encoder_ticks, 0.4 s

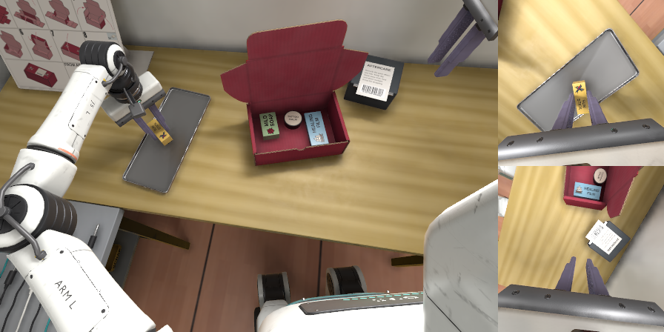R joints 112 35 -96 69 -76 102 -58, 553 -258 203, 1 0 -100, 100 3 1, 26. L joints 95 46 -98 60 -85 87 51, 575 398 40, 0 0 -100, -60 80 0, 28. Torso joints 271. Base. Camera 185 133 643, 39 4 -92, -8 -99 -8
3319,2450,956,2829,1179,3208,1387,26,3125,2572,930,2736,1080,3041,2624,28,271,0,0,2048

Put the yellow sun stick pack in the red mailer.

3319,2450,956,2829,1179,3208,1387,26,3186,2556,952,2885,1099,3103,2958,25,271,0,0,2048
